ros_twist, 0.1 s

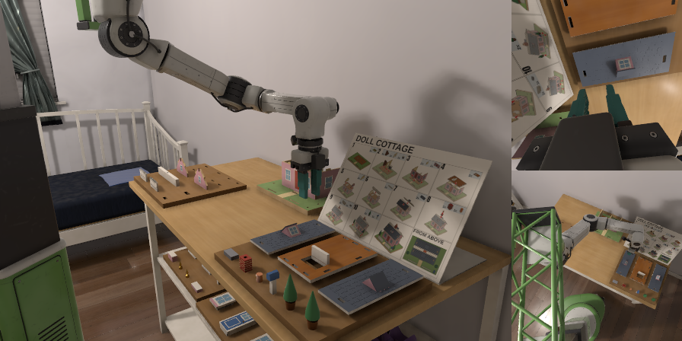R 460 -487 940, 0 0 -100, -84 54 0, 32. Base. Camera -511 -815 1314, 85 43 -29, 44 -90 -3

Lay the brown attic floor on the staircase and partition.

twist: {linear: {x: -0.215, y: -0.113, z: -0.034}, angular: {x: 0.00, y: 0.00, z: 0.00}}
gripper: {position: 0.032}
cmd_vel: {linear: {x: 0.000, y: 0.000}, angular: {z: 0.00}}
